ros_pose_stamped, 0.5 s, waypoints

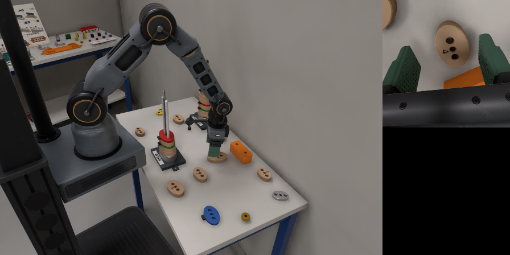R 428 -171 68, -8 6 -99, 60 80 0, 74. Base. Camera -155 -781 723, 51 65 -56, 79 -62 0
pose: {position: {x: 0.4278, y: -0.1706, z: 0.0684}, orientation: {x: -0.316, y: -0.947, z: -0.017, w: 0.049}}
gripper: {position: 0.0741}
base: {forward: 0.0000, left: 0.0000, turn_left: 0.000}

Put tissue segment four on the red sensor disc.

pose: {position: {x: 0.4366, y: -0.1733, z: 0.0343}, orientation: {x: -0.262, y: -0.965, z: 0.001, w: 0.000}}
